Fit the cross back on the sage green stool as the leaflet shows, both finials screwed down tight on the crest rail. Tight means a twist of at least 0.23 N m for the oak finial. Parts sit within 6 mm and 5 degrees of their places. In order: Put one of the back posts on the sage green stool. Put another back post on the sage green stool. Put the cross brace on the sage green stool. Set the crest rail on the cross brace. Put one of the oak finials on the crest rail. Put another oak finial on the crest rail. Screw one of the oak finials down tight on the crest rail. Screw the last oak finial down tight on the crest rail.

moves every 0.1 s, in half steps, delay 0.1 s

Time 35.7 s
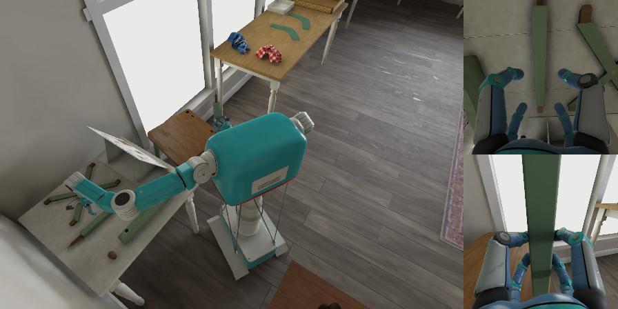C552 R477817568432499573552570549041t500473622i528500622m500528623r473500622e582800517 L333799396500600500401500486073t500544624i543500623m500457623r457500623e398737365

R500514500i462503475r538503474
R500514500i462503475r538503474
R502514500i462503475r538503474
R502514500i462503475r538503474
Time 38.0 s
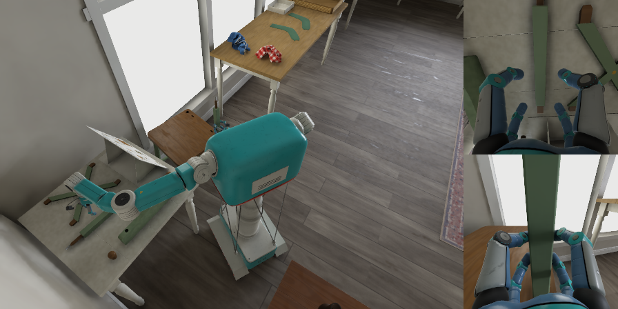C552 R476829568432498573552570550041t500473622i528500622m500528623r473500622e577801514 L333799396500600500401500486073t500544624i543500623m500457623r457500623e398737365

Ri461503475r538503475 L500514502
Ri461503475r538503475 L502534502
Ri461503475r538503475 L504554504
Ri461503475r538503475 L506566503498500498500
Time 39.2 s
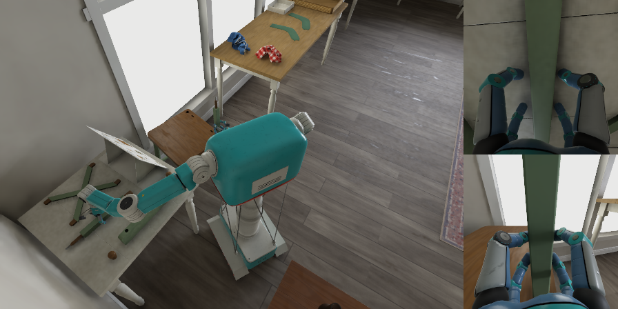C552 R476829568432498573552570550041t500473622i528500622m500528623r473500622e577801514 L334828397501600499401501486073t500544624i543500623m500457623r457500623e398753370

Ri461503475r538503475
Ri461503475r538503475 L500498502
Ri461503475r538503475 L500494502
Ri461503475r538503475 L500480500e503496494
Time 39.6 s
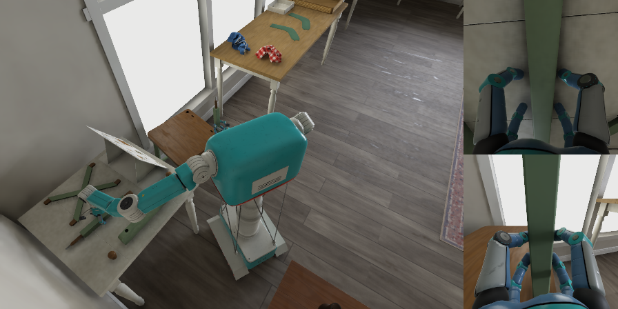C552 R476829568432498573552570550041t500473622i528500622m500528623r473500622e577801514 L335827397501600499401501486073t500544624i543500623m500457623r457500623e398753370

Ri461503475r538503475 L498462500
Ri461503475r538503475 L500446502
Ri461503475r538503475 L500434502
Ri461503475r538503475 L500434500
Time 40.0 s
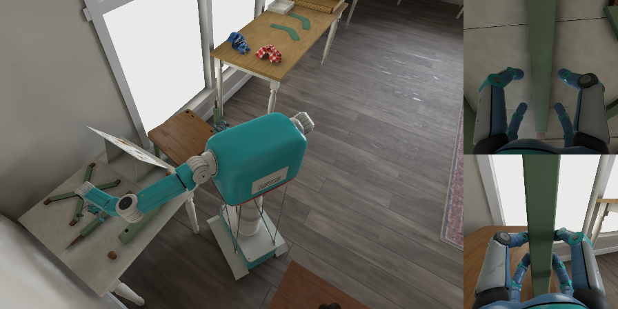C552 R476829568432498573552570550041t500473622i528500622m500528623r473500622e577801514 L334817397500600499401500486073t500544624i543500623m500457623r457500623e398747367

Ri461503475r538503475 L500436500
Ri461503475r538503475 L500448500
Ri461503475r538503475 L500460500
Ri461503475r538503475 L500478500
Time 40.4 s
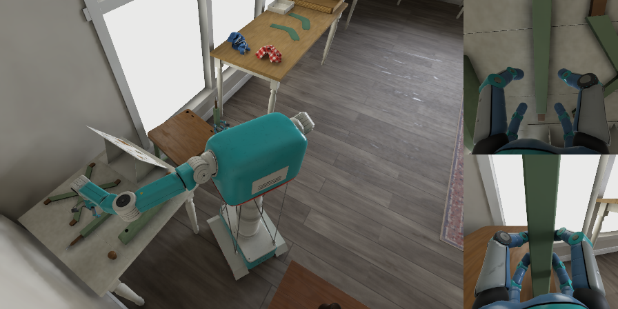C552 R476829568432498573552570550041t500473622i528500622m500528623r473500622e577801514 L334806397501600499401500486073t500544624i543500623m500457623r457500623e398740366

Ri461503475r538503475
Ri461503475r538503475
Ri461503475r538503475 L500498500
Ri461503475r538503475 L500500500
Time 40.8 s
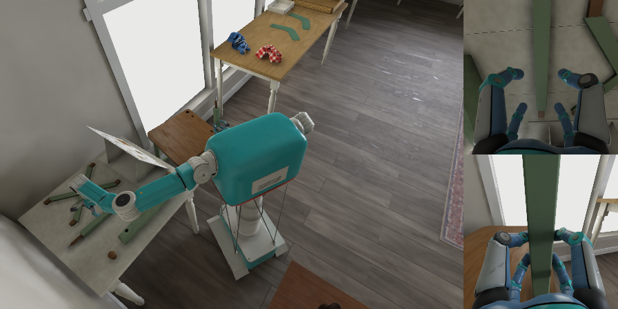C552 R476829568432498573552570550041t500473622i528500622m500528623r473500622e577801514 L334805397501600499401501486073t500544624i543500623m500457623r457500623e398739366

Ri461503475r538503475 L500518500
Ri461503475r538503475 L500538500
Ri461503475r538503475 L500552500
Ri461503475r538503475 L500560500
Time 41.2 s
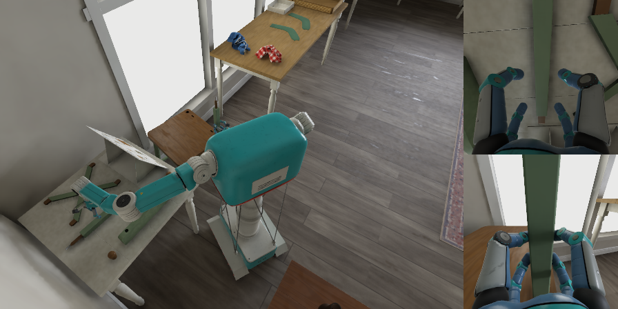C552 R476829568432498573552570550041t500473622i528500622m500528623r473500622e577801514 L335813397501600499401501486073t500544624i543500623m500457623r457500623e398744367

Ri461503475r538503475 L500558500
Ri461503475r538503475 L500552500
Ri461503475r538503475 L498542500
Ri461503475r538503475 L498534502
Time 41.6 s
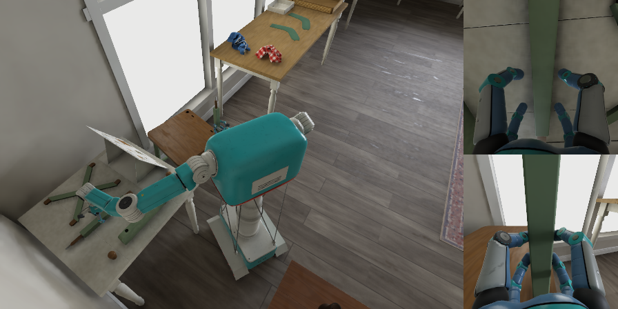C552 R476829568432498573552570550041t500473622i528500622m500528623r473500622e577801514 L334825397501600499401501486073t500544624i543500623m500457623r457500623e398751369

Ri461503475r538503475 L500518500
Ri461503475r538503475
Ri461503475r538503475
Ri461503475r538504475
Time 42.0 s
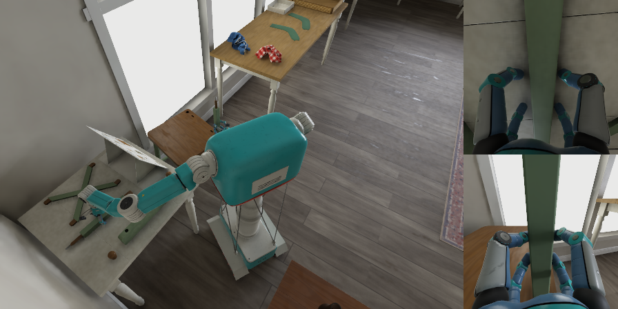C552 R476829568432498573552570550041t500473622i528500622m500528623r473500622e577801514 L335828397501600499401501486073t500544624i543500623m500457623r457500623e398753370

Ri461504474r538504475
Ri461504474r538504475
Ri461504474r538504475 L500498502
Ri461504474r538504475 L498498502
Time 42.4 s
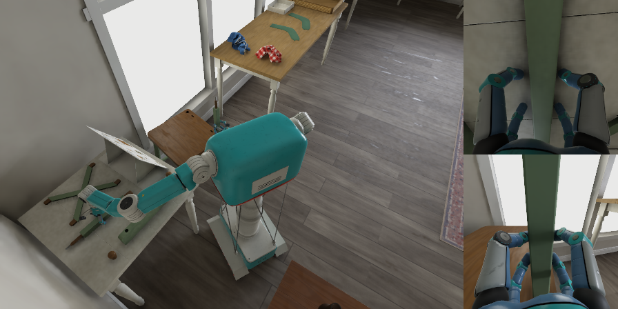C552 R476829568432498573552570550041t500473622i528500622m500528623r473500622e577801514 L335828397501600499401501486073t500544624i543500623m500457623r457500623e398753370

Ri461504474r538504475
Ri461504474r538504475
Ri461504474r538504475
Ri461504474r538504475
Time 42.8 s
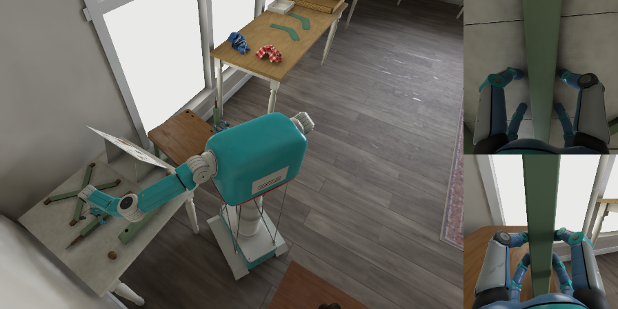C552 R476829568432498573552570550041t500473622i528500622m500528623r473500622e577801514 L334828397501600499401501486073t500544624i543500623m500457623r457500623e397753370

Ri461504474r538504475 Lt500495500i495500500m500505500r505500500
Ri461504474r538504475 L500496502500498500500
Ri461504474r538504475 Lt500495500i495500500m500505500r505500500e502506500
Ri461504474r538504475 Lt500494500i495500500m500505500r505500500
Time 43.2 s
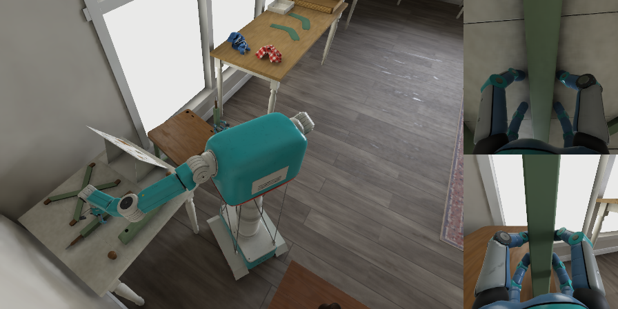C552 R476829568432498573552570550041t500473622i528500622m500528623r473500622e577801514 L334827397501600499401501485065t500539624i539500623m500461623r461500623e398753370

Ri461504474r538504475 L500498502500502500500t500494500i495500500m500505500r505500500
Ri461504474r538504475 Lt500494500i495500500m500505500r505500500
Ri461504474r538504475 Lt500494500i495500500m500505500r505500500
Ri461504474r538504475 Lt500494500i495500500m500505500r505500500
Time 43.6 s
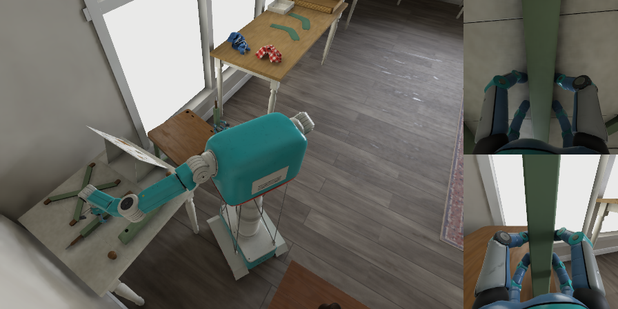C552 R476829568432498573552570550041t500473622i528500622m500528623r473500622e577801514 L334828398501600499401501486053t500532624i534500623m500466623r466500623e398754370

Ri461504474r538504475 Lt500494500i495500500m500505500r505500500
Ri461504474r538504475 L500496500t500499499i495500500m500505500r505500500
Ri461504474r538504475 Li499500500m500501500r506500500
Ri461504474r538504475 Lt500492497i491500497m500509497r508500497
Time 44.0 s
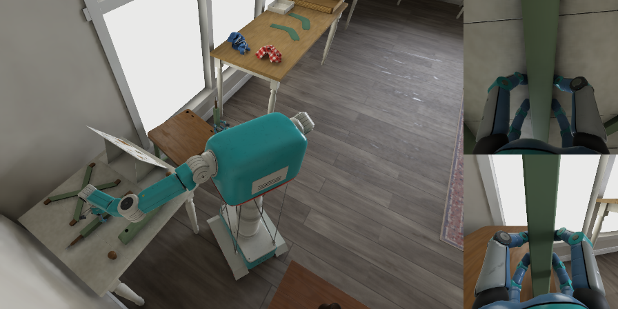C552 R476829568432498573552570550041t500473622i528500622m500528623r473500622e577801514 L334827398501600499401501486048t500531624i531500624m500469624r470500624e398754370

Ri461504474r538504475 Lt500479492i475500489m500525489r524500489
Ri461504474r538504475 Lt500470485i462500478m500538478r537500478
Ri461504474r538504475 Lt500469483i460500474m500541474r539500475
Rt500513495i478502490m500477490r522502490 L500484500m500539475
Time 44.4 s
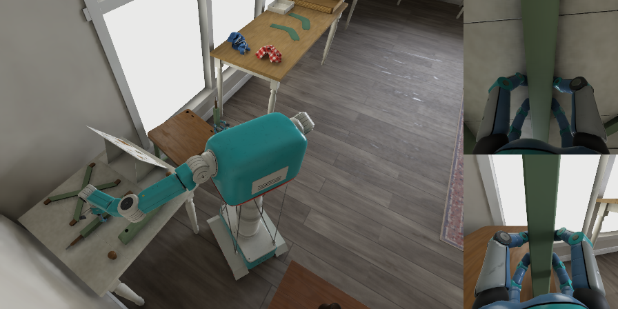C552 R476829568432498573552570550041t500473622i528500622m500528623r473500622e577801514 L334828398501600499401501486042t500527623i528500623m500472622r473500622e398754370

R502506500500500498500t500499500i499500500m500499500r501500500 L500460500
R502504500t500499500i501500500m500501500r499500500 L498434502t500471484
R502500500498500500500t500498500i502500500m500503500r497500500 L500416502
R502498498t500497500i503500500m500503500r497500500 L500404504502506504500
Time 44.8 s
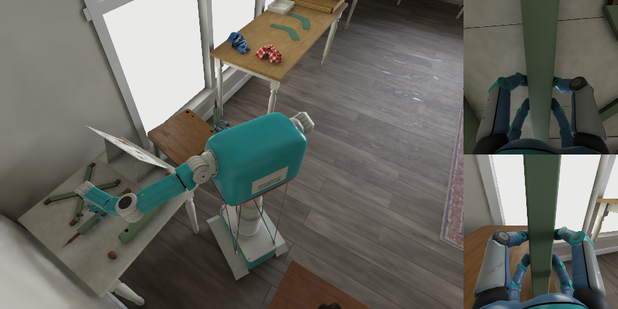C552 R476829568432499573552570550046t500470623i531500623m500530623r470500622e577801514 L334815398501600499401500486041t500526622i528500622m500472622r473500622e397746367

R504496498t500492500i507500500m500508500r492500500 L499400510505514512500e511444471
R509490491t500485500i513500500m500514500r486500500 L498398518506524521500e516454466
R522486478t500488500r488500500 L499402528509536529500e526468459
R537480466t500494500i507500500m500507500r493500500 L499404532510542535500
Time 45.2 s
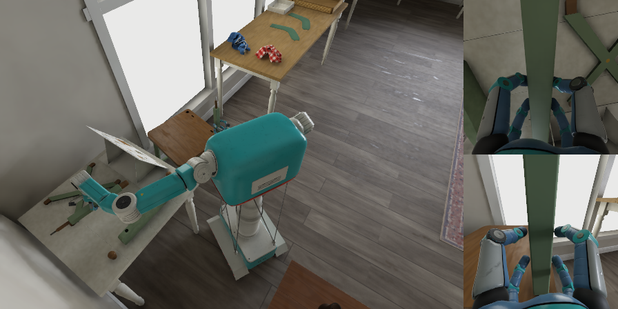C552 R478828565432499573552570549069t500458623i541500623m500541623r460500623e581802513 L333794402486599506401486504041t500526622i528500622m500472622r473500622e401735360

R548474459 L497404530510542537500
R555462466 L495404533512544537500
R561448483e574496500 L495408533512544537500
R565432505e578482516 L495408533512542537500
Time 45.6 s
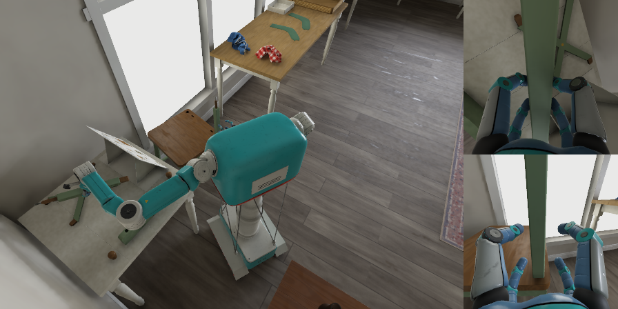C552 R490820558432499573552570549073t500457623i543500623m500543623r457500623e596803510 L332774410463590523416457533041t500526622i528500622m500472622r473500622e407736353

R569418525e579470528 L495408533512542537500
R572412534 L495408531512542539500
R573410538 L495408531512542537500
R573410538 L495408533512544537500
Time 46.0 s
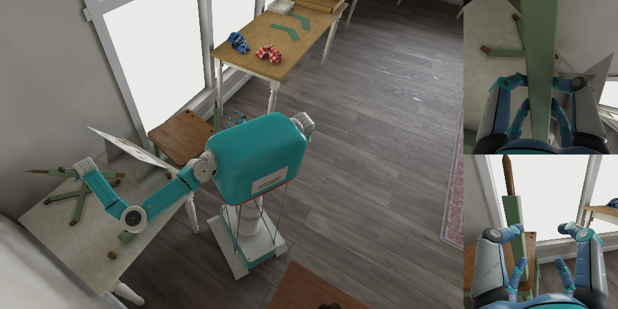C552 R504804564432499573552570549073t500457623i543500623m500543623r457500623e609797515 L331756417452577542441436549041t500526622i528500622m500472622r473500622e409739351

R573410538 L495408533512544537500
R573410538 L495408531512542537500
R571410539500500500500 L493408531512542539500
R571410539 L493408533512544539500
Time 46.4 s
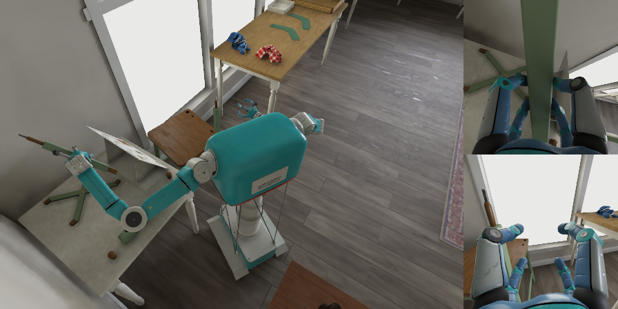C552 R520785572432499573552570549073t500457623i543500623m500543623r457500623e626783522 L329736425451558565480420556041t500526622i528500622m500472622r473500622e407741353

R573410538 L493408533510544537500
R573410538 L493408531510542537500
R573410538e560382500 L493408533512542539500
R573412538e553380488 L491414531512542537500
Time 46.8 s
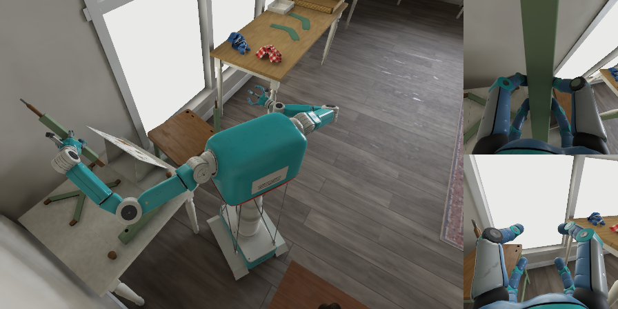C552 R538763581431499573552570549073t500457623i543500623m500543623r457500623e644754525 L328714434465536586527415546041t500526622i528500622m500472622r473500622e399738363

R575410538e547384473 L493420529510538533500m501539475
R570414537e537382470 L496432523509532527500
R564424533500502500500e521380470 L498448516506522521500m501539475
R551438527 L497468508503512514500m501539475
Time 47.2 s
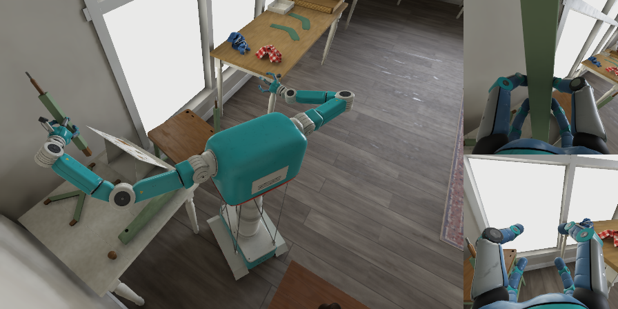C552 R552746588431499573552570550073t500457623i543500623m500543623r457500623e652734520 L327700439480524595552420531041t500526622i528500622m500472622r473500622e394730371

R536452518 Lm501539475
R523470510 Lm501539475
L500496500m501539475
R502494502 L500496500m501539475
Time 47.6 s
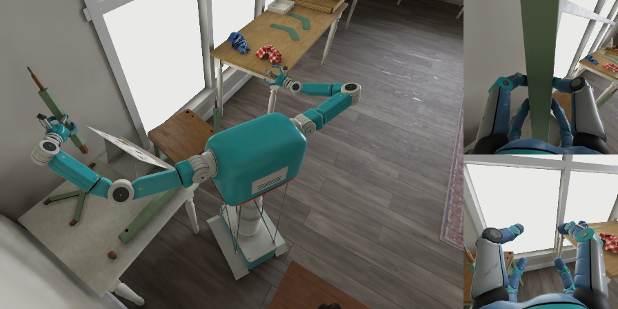C552 R558738592431500573552570549073t500457623i543500623m500543623r457500623e653718515 L327698440482523596556422529041t500526622i528500622m500472622r473500622e393727374

Lm501539475
Lm502539475
Lm502539475
Lm502539475
L502496498m502539475
Lt500472485m502539475
Lm502539475
Lm502539475
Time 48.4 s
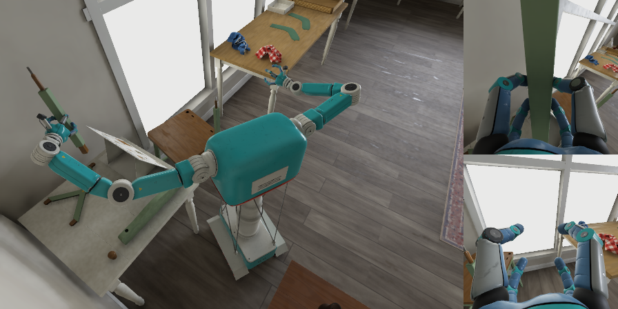C552 R558738592432499573552570549073t500457623i543500623m500543623r457500623e653718515 L327698440482523596556422529041t500526622i528500622m500472622r473500622e393727374

Lm502539475
Lm502539475 B500500499
Lm502539475 B501500495
Lm502539475 B502500486
L502496500m502539475 B504500474
R504498498 L502496500m502539475 B507499464
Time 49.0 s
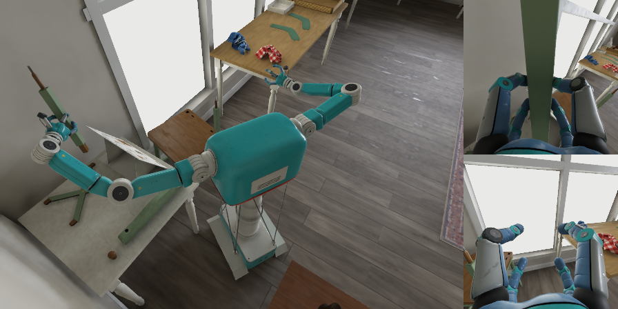C552 R562738592433499575553570548073t500457623i543500623m500543623r457500623e655718511 L326698445485523596557422528041t500526622i528500622m500472622r473500622e391727380

L501496504m502539475 B508499456
R502498502 L501496506500502500500m502539475 B509499448
Lm502539475 B511497441
Lm502539475r538499476 B513496436
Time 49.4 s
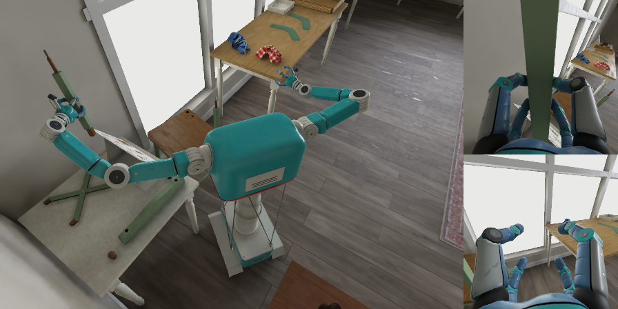C552 R582738588445499583559570540073t500457623i543500623m500543623r457500623e663718494 L328698477499523597560422519041t500526622i528500622m500472622r473500622e381727406

Lm502539475r538499476 B514495433
R502498499 Lm502539475r538499476 B514494430
L500496500m502539475r538499476 B515492432
Li460499474m502539474r538499476 B515490435
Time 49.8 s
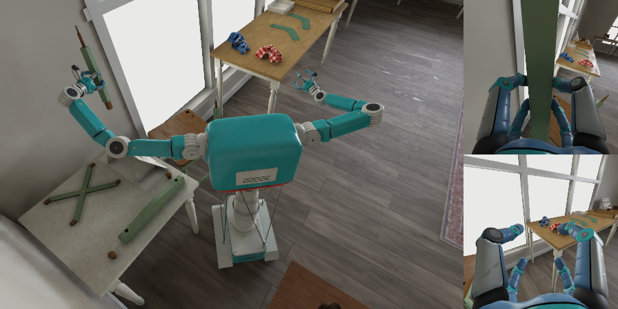C552 R612738577466499594567570525073t500457623i543500623m500543623r457500623e670719465 L340698529522523595563422504041t500526622i528500622m500472622r473500622e375727448

Li460499474m502539474r538499476 B515489437
Li461499475m502539475r538499476 B515487439
R500496500 Li461499475m502539475r538499476 B514485443
L501496499i461499475m502539475r538499476 B513483447
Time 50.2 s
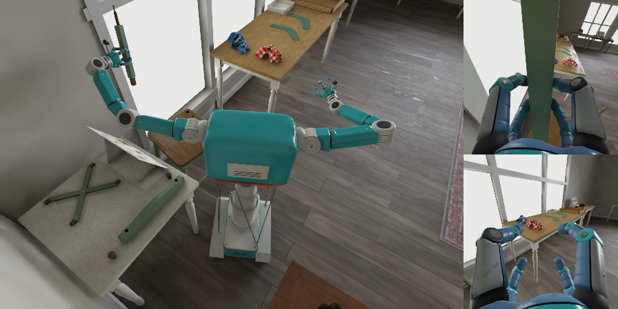C552 R640738560489499599571570508073t500457623i543500623m500543623r457500623e669718438 L364698579544523587562422489041t500526622i528500622m500472622r473500622e378727491

Li461499474m503539474r538499476 B512482453
Li461499474m503539474 B511480459
L500496497i461499474m503539474 B509478466
R500498500 L500496497i461499474m503539474r538499475 B506477474
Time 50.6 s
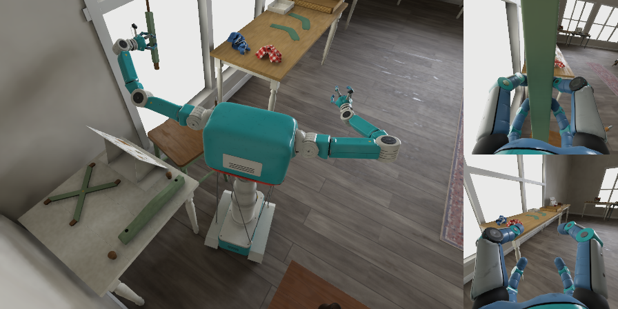C552 R659738542509499600571570494073t500457623i543500623m500543623r457500623e664718418 L392698614560523576559422477041t500526622i528500622m500472622r473500622e388727524

Li461499474m503539474r538499475 B504476483
L496496495i461499474m503539474 B502474491
R500496500 Li461499474m503540474 B500474498
R500496500 L498496496500498500500i461499474m503540474 B498473503
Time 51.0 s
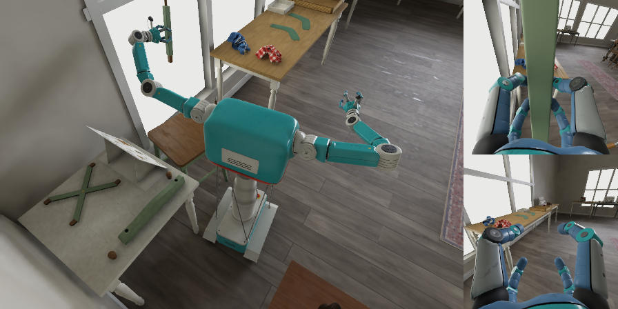C552 R666738535517499599571570488073t500457623i543500623m500543623r457500623e662718413 L406698628566523571557422473041t500526622i528500622m500472622r473500622e393727535

Li461499474m503540474r537499476
Li461499474m503540474r537499476
Li461499474m503540474r537499476
Li461499474m503540474r537499476
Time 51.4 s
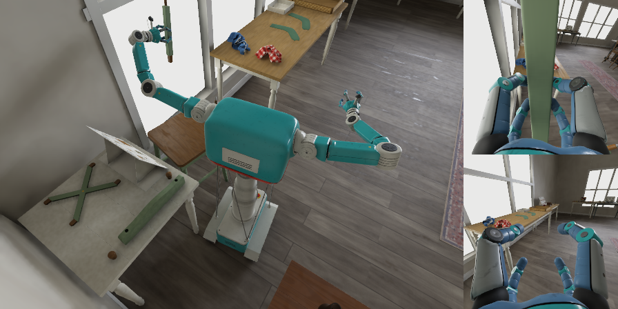C552 R666738536516499599571570489073t500457623i543500623m500543623r457500623e663718414 L404698627565523572557422474041t500526622i528500622m500472622r473500622e392727534

Li461499474m503540474r537499476
Li461499474m503540474r537499476
R498496499 Li461499474m503540474r537499476
Li461499474m503540474r537499476
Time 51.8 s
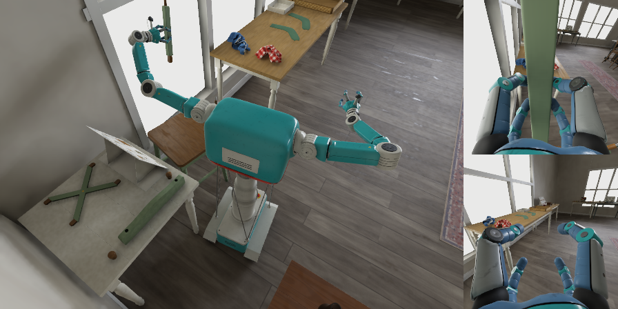C552 R666738536516499599571570489073t500457623i543500623m500543623r457500623e663718414 L404698627565523572557422474041t500526622i528500622m500472622r473500622e392727534

Li461499474m503540474r537499476
Li461499474m503540474r537499476 B500500500 E501500
Li461499474m503540474r537499476 E512500
L501498503i460499474m503540474r537499476 E534500
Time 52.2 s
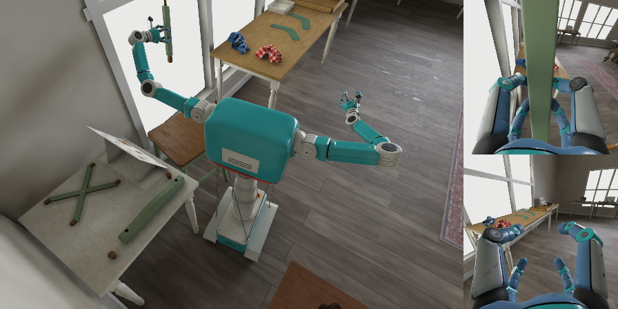C552 R665738538515499599571570490073t500457623i543500623m500543623r457500623e663718416 L403698626564523573557422474041t500526622i528500622m500472622r473500622e392727533

R501496491 L504496498i461499474m503540474r537499476 E563500
R501494488 Li461499474m503540474r537499476 E593500
Li461499474m503540474r537499476 E620500
Li461499474m503540474r537499476 E640500
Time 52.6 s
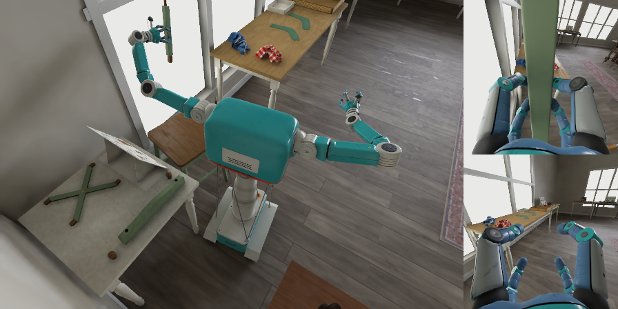C552 R666738536516499599571570489073t500457623i543500623m500543623r457500623e663719414 L404698627565523573557422474041t500526622i528500622m500472622r473500622e392727534

L498496497i461499474m503540474r537499476 E653500
R497496499 Li461499474m503540474r537499476 E658500
L496494495i461499474m503540474r537499476 E655500
R499498504 L496496499i461499474m503540474r537499476 E642500
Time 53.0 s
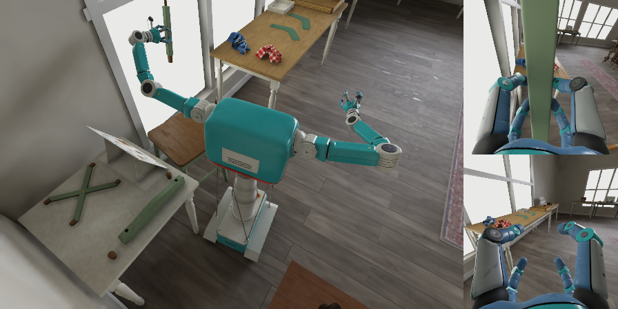C552 R666738536516499599571570489073t500457623i543500623m500543623r457500623e662718414 L404698627565523572557422473041t500526622i528500622m500472622r473500622e392727534

Lt500472486i461499474m503540474r537499476 E622500
R498496498 Li461499474m503540474r537499476 E596500
Li461499474m503540474r537499476 E565500
Li461499474m503540473r537499476
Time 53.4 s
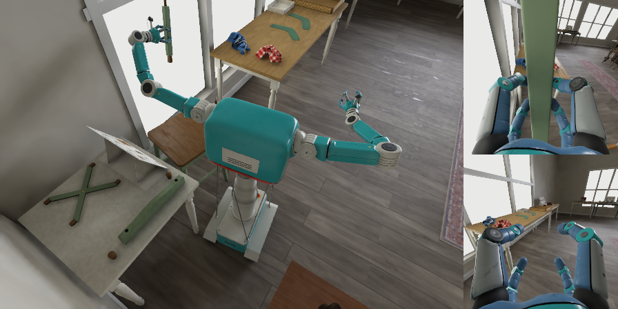C552 R666738536516499599571570489073t500457623i543500623m500543623r457500623e662718414 L404698627565523572557422473041t500526623i528500622m500472622r473500622e392727534

Li461499474m503540473r537499476
Li461499474m503540473r537499476
Li461499474m503540473r537499476
Li461499474m503540473r537499476
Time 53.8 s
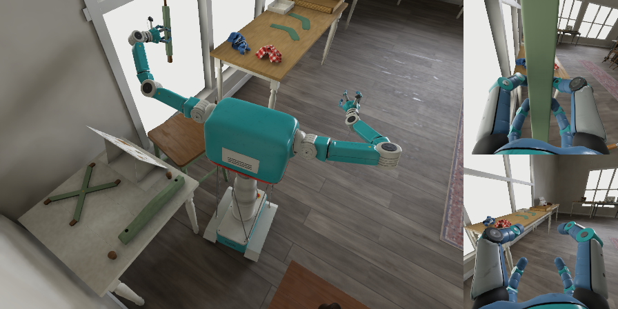C552 R666738536516499599571570489073t500457623i543500623m500543623r457500623e662718414 L404698627565523572557422474041t500526623i528500622m500472622r473500622e392727534

Li461499474m503540473r537499476
Li461499474m503540473r537499476
R500500500 L501498498i461499474m503540473r537499476
R500510500e501522498 L501510498i461499474m503540474r537499477e502516504
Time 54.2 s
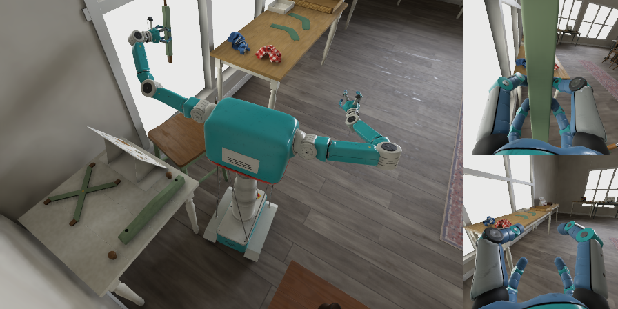C552 R666738536516499599571570489073t500457623i543500623m500543623r457500623e662718414 L404698627565523572557422473041t500526623i528500622m500472622r473500622e392727534

R500524500e502542497 L500524500i461499474m503540474r537499477e503534507
R500538500e504554498 L500536500i460499474m503540474r537499477e502546508
R500542500e504554498 L501542498i460499474m503540474r537499477e501550506
R501546498e501554498 L498546499i460499474m503540474r537499477e501550506
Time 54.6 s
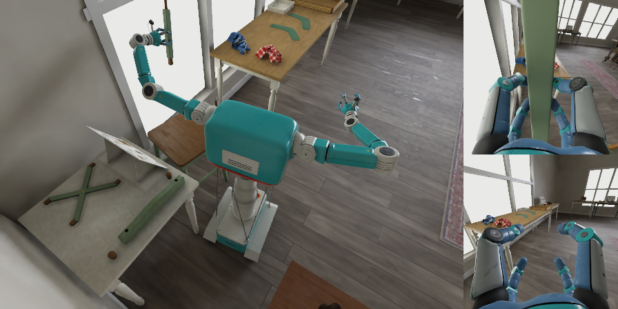C552 R666745536516499599571570489073t500457623i543500623m500543623r457500623e663729414 L404705627565523572557422473041t500526623i528500622m500472622r473500622e392737535

R500542500e501552498 L500540500i461499474m503540474r537499477e503548507
R500540500e501552498 L501538498500500500500i460499474m503540474r537499477e503548507
R500540500e501554498 L501540498i460499474m503540474r537499477e503548507
R498542499e501556498 L498542499i460499474m503540474r537499477e503550507
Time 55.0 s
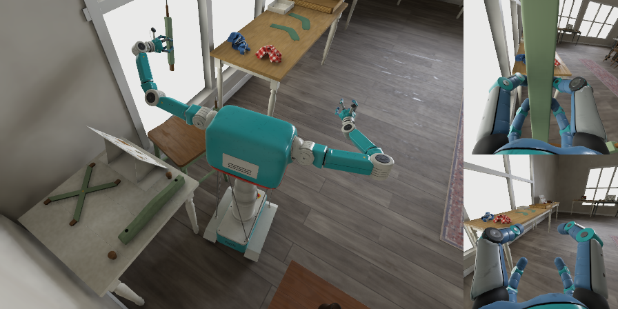C552 R666755536516499599571570489073t500457623i543500623m500543623r457500623e663738413 L404714627565523572557422474041t500526623i528500622m500472622r473500622e393745536

R498542499e500556496 L498540499i460499474m503540474r537499477e503550507
R501538498e500554496 L501538498i460499474m504540474r537499477e503548507
R501532498e500550496 L500532496i460499474m504540473r537499477e503544507
R499524497e498540496 L499522497i460499474m504540473r537499477e503534507
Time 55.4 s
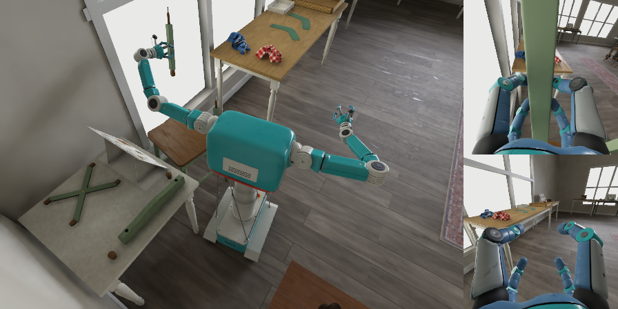C552 R666765536516499599571570489073t500457623i543500623m500543623r457500623e663750413 L404724627565523572557422474041t500526623i528500622m500472622r473500622e393757537

Re498528496 L499510497i460499474m504540473r537499477e503520507
L499498497i460499474m504540473r537499477
Li460499474m504540473r537499477
L499496497t501473486i460499474m504540473r537499477
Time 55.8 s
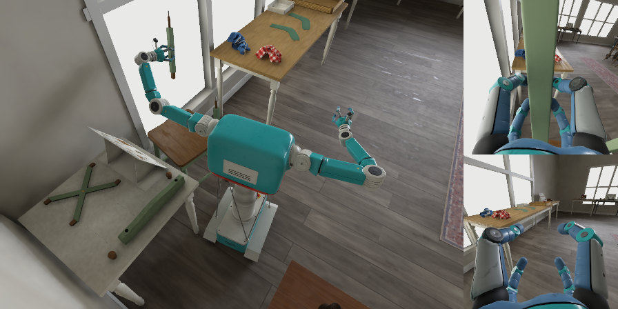C552 R666768536516499599571570489073t500457623i543500623m500543623r457500623e663756412 L404728627565523572557422474041t500526623i528500622m500472622r473500622e394761539

Li460499474m504540473r537499477
Li460499474m504540473r537499477 E483500
Li460499474m504540473r537499477
Li460499474m504540473r537499477
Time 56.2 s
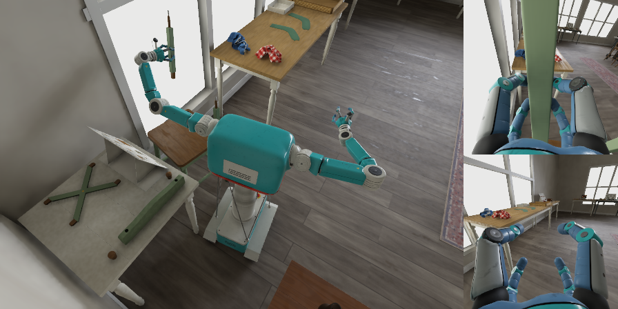C552 R666768536516499599571570489073t500457623i543500623m500543623r457500623e663756412 L404728627565523572557422474041t500526623i528500622m500472622r473500622e394761538

Li460499474m504540473r537499477
Li460499474m504540473r537499477
Li460499474m504540473r537499477
Li460499474m504540473r536499477
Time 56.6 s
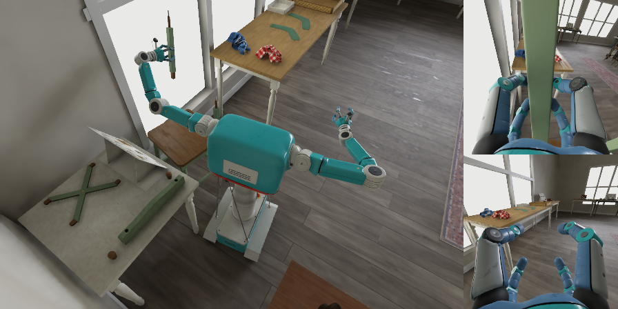C552 R666768536516499599571570489073t500457623i543500623m500543623r457500623e663756412 L404728627565523572557422474041t500526623i528500622m500472622r473500622e394761538

L501508498503500499500i460499474m504540473r536499477
L503528499505500498500i460499474m504540473r536499477
L506556501507502499500i460499474m504540473r536499477
L510580503510504498500i460499474m504540473r536499477
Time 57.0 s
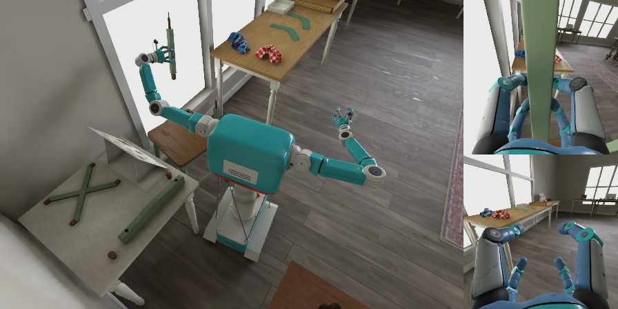C552 R666768536516499599571570489073t500457623i543500623m500543623r457500623e663756412 L405733627565521573557423471041t500526623i528500622m500472622r473500622e393769537

L512596504511504497500i460499473m504540473r536499477
L512608504513504498500t501473486i460499473m504540473r536499477
L512612502513504498500t501473486i460499473m504540473r536499477
L514614503514504496500t501473486i460499473m504540473r536499477
